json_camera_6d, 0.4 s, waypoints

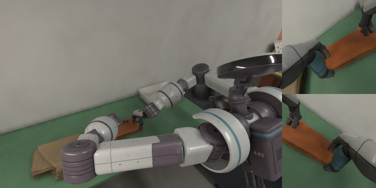R -24 228 1358, -6 81 58, -49 -53 69, 59, tips 21 18 153, 30 98 155, 5 98 155. L -208 274 1272, -6 82 57, 48 52 -70, 59, tips 21 -18 153, 30 -98 155, 6 -98 154. Base. Camera 962, 3 -85 -53
{"right": {"position": [-0.024, 0.228, 1.358], "rotation": [-0.870, 0.248, -0.426, -0.490, -0.531, 0.691], "gripper": 0.059, "thumb": [0.021, 0.018, 0.153], "index": [0.030, 0.098, 0.155], "middle": [0.005, 0.098, 0.155]}, "left": {"position": [-0.208, 0.274, 1.272], "rotation": [0.873, -0.238, 0.425, 0.484, 0.525, -0.700], "gripper": 0.059, "thumb": [0.021, -0.018, 0.153], "index": [0.030, -0.098, 0.155], "middle": [0.006, -0.098, 0.154]}, "base": [0.000, 0.000, 0.000]}

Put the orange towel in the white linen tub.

{"right": {"position": [-0.026, 0.249, 1.372], "rotation": [-0.869, 0.245, -0.429, -0.489, -0.548, 0.679], "gripper": 0.060, "thumb": [0.021, 0.018, 0.153], "index": [0.030, 0.098, 0.155], "middle": [0.005, 0.098, 0.155]}, "left": {"position": [-0.209, 0.296, 1.286], "rotation": [0.873, -0.241, 0.424, 0.483, 0.543, -0.686], "gripper": 0.061, "thumb": [0.021, -0.018, 0.153], "index": [0.030, -0.098, 0.155], "middle": [0.006, -0.099, 0.154]}, "base": [0.000, 0.000, 0.000]}
